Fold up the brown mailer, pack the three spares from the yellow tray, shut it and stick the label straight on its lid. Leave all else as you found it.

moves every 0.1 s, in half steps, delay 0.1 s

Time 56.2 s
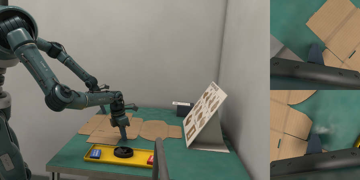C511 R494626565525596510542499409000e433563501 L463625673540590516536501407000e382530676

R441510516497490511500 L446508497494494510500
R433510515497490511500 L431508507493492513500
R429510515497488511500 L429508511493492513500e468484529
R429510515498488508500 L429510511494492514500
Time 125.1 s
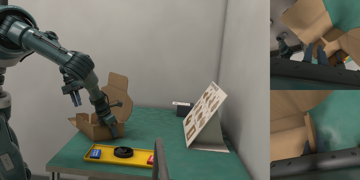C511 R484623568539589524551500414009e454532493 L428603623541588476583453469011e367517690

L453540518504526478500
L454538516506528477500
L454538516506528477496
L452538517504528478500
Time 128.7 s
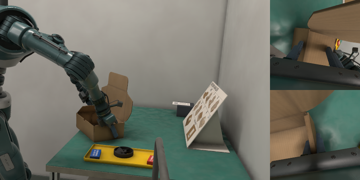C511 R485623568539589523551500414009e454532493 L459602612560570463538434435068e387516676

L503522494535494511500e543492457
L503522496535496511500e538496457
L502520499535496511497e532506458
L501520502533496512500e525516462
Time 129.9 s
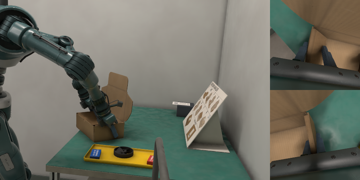C511 R485623568539589523551500414009e454532493 L458615613541588523551499414036e403523652

L498514508500500500484
L498504508
L497500511500500500490
L495498512501500502490
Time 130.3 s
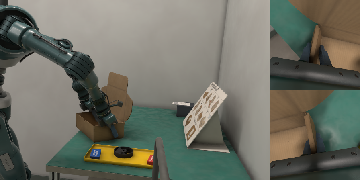C511 R485623568539589523551500414009e454532493 L457617615541588523551499414024e402524654

L496498514504500503490
L498500513504500503490
L498500510504500503490
L500500509504500503490
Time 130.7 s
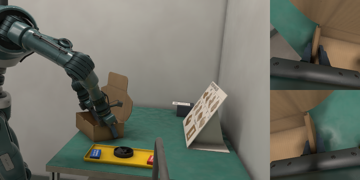C511 R484623568539589524552500414009e454532493 L456617615541589522550498414018e401524655

L502500508503500501491
L501504506
L501514506505500502500
L501524506
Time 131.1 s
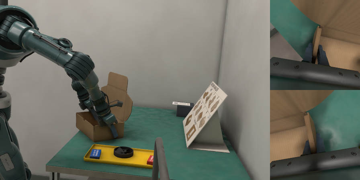C511 R484623568539589524551500414009e454532493 L456617616541588522550498414015e401524655

L501538506
L501550506
L500554504
L499548503
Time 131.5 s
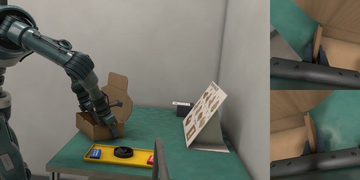C511 R484623568539589524551500414009e454532493 L456621616542588524551500414013e401527653

L497540504
L499536503499500503493
L499528503
L499520503
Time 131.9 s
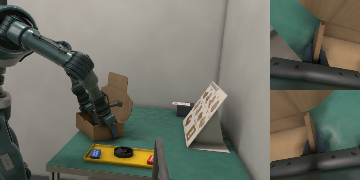C511 R484623568539589524551500414009e454532493 L456622616541588524551500414013e401528653

hold
hold
hold
hold
L503502501500500500500
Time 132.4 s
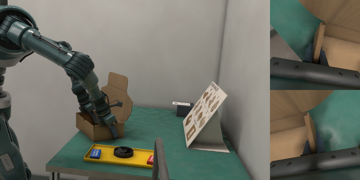C511 R484623568539589524551500414009e454532493 L456622616540588523551499414012e401528654

hold
L504504498502500499495
L505504497501500497495
L502502499500500500495
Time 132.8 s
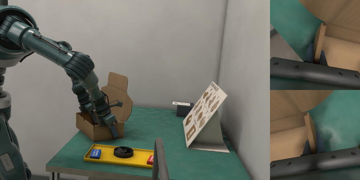C511 R484623568539589524551500414009e454532493 L456621616539589523551500414009e401528654

L502502499500500500495
hold
hold
hold
L502502499500500500500
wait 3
L502502499500500500510
L502502499500500500506
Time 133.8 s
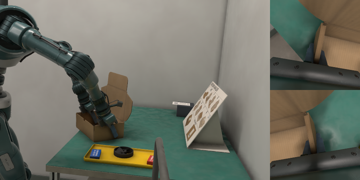C511 R484623568539589524551500414009e454532493 L456621616539589523551500414010e401528654

hold
L501502502
L501500502502500499500
L503498501503500496500
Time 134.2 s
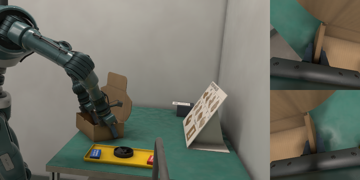C511 R484623568539589524551500414009e454532493 L456621616539589523551500414015e400527654

L503494501503500496497
L503488501
L503486501500500500497
L503488501
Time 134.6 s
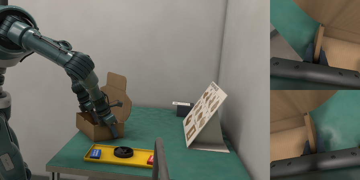C511 R484623568539589524551500414009e454532493 L456619616541588524551500414010e401526655

L501492502
L501494502
hold
hold
L503498501500500500495
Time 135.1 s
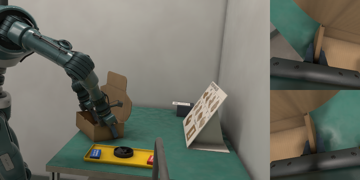C511 R484623568539589525552502414009e454532492 L456618616540588524551500414010e401526655

L501498502500500500495
L503498501497502499495
hold
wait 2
L501514502497500499505
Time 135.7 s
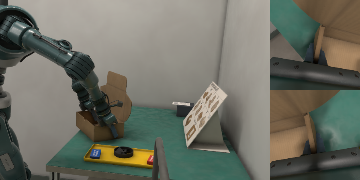C511 R484623568539589525551501414009e454532492 L456618616540588525551501414009e401526655

L501530502
L503538501
L500544500e499524485
L500540500e500518487
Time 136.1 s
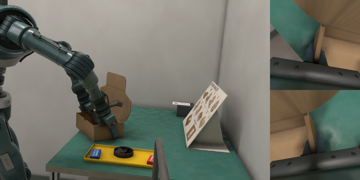C511 R484623568539589524551500414009e454532493 L456621617540588524551500414010e400528654

L500532500502500499490
L501524502
L501518502
L502516499
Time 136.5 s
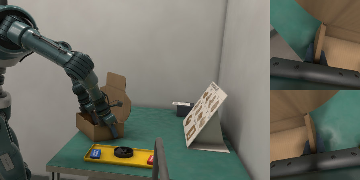C511 R484623568539589524551500414009e454532493 L456622616539589523551500414009e400528654

hold
hold
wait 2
R513508507501506497500 L524508515501506497500
R527500517501512497500 L549500528501514497500
